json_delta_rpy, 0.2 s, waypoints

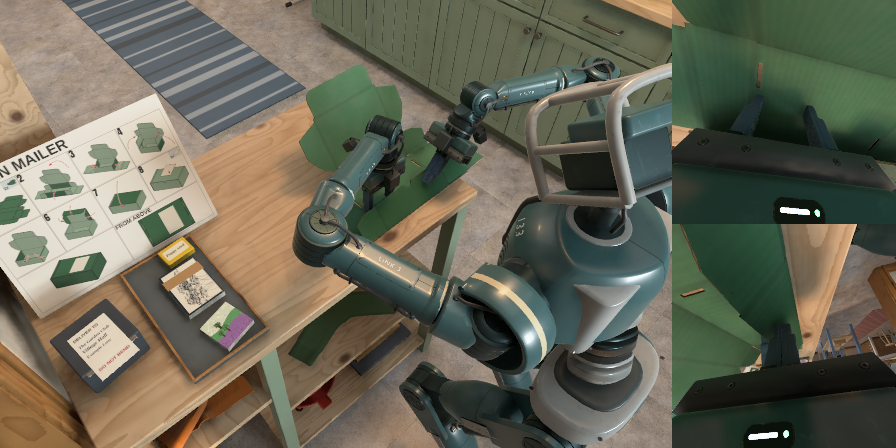R 404 -48 900, 3 61 -80, -100 3 -1, 0. L 455 64 865, 1 0 -100, -1 -100 0, 57. Base. Camera -89 662 1761, 48 -41 -77, -67 -75 -2

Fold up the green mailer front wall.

{"right": {"position": {"x": -3.5, "y": -1.4, "z": -2.2}, "rotation": {"roll": -0.3, "pitch": 0.1, "yaw": -0.1}, "grip": 0.04}, "left": {"position": {"x": -0.9, "y": -0.1, "z": -6.9}, "rotation": {"roll": -0.5, "pitch": -0.4, "yaw": -0.2}}, "base": {"forward": 0.1, "left": -0.3, "turn_left": 0.0}}
